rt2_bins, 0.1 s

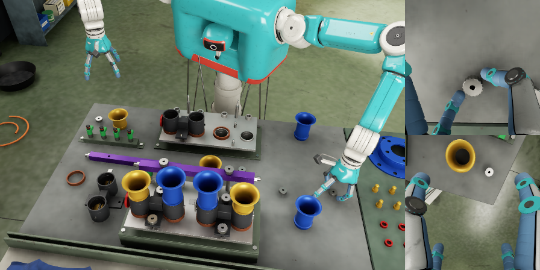R 450 -248 220, 1 0 -100, 2 -100 0, 126, tips 0 -73 123, 72 0 123, 0 72 123, -72 0 123. L 306 598 16, 15 -7 -99, -42 -91 0, 34, tips 0 24 123, 96 0 108, 0 -24 123, -94 0 110. Base. Camera 1107 670 916, -58 -43 -69, -59 80 0

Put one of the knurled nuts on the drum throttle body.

0 128 128 128 128 128 128 0 128 128 128 128 128 128 128 128 128 128 128 128 127 128 128 128 128 128 187 128 128 128 128 128 128 128 128 128 128 128 128 128 128 128
